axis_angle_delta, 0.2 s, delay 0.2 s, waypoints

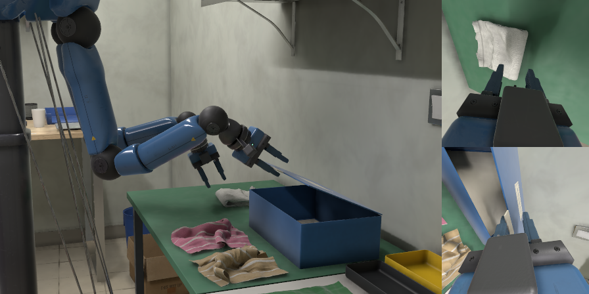R 568 -420 1022, 82 0 -57, 57 0 82, 32. L 535 27 880, 42 -5 -91, -90 11 -42, 49. Base. Camera -38 -1748 1334, 31 93 -18, 95 -32 0

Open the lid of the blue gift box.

right position: 2.0 0.0 2.5; rotation: -0.05 1.00 0.00 2.5; gripper: 3.2
left position: 0.0 0.0 0.0
base: 0.0 0.1 0.0
